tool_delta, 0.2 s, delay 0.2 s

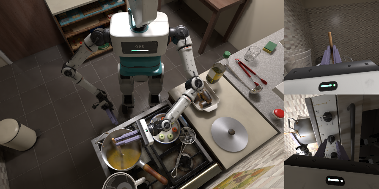R -203 1184 425, 50 0 -86, 25 96 15, 40. L -128 848 205, -91 -16 -38, -38 0 92, 11. Base. Camera 1978, -1 88 48, 100 1 0

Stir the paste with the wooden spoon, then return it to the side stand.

R500500500 L503459479511500502489 B500500500
